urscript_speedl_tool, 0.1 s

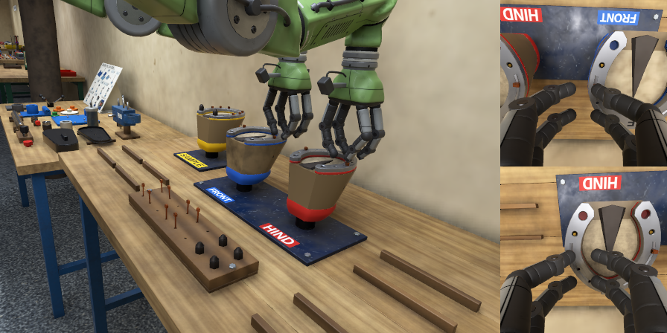R 192 179 624, 2 100 -1, -59 2 80, 17, tips 18 -16 145, 18 17 147, -18 17 147, -18 -17 146. L 90 179 763, 0 100 1, -60 -1 80, 17, tips 18 16 145, 18 -17 146, -18 -17 147, -18 17 147. Base. Camera 346, 2 33 94, 100 -6 0

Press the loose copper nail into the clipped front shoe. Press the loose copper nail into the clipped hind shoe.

speedl(in_tool([-0.021, -0.003, -0.086, 0.00, 0.00, 0.00]), a=5) # right
rq_move(219) # right
set_thumb([0.000, 0.000, 0.000]) # right
set_index([0.000, 0.000, 0.000]) # right
set_middle([0.000, 0.000, 0.000]) # right
set_ring([0.000, 0.000, 0.000]) # right
speedl(in_tool([-0.013, -0.004, -0.095, 0.00, 0.00, 0.00]), a=5) # left
rq_move(219) # left
set_thumb([0.000, 0.000, 0.000]) # left
set_index([0.000, 0.000, 0.000]) # left
set_middle([0.000, 0.000, 0.000]) # left
set_ring([0.000, 0.000, 0.000]) # left
set_base([0.000, 0.000, 0.00])
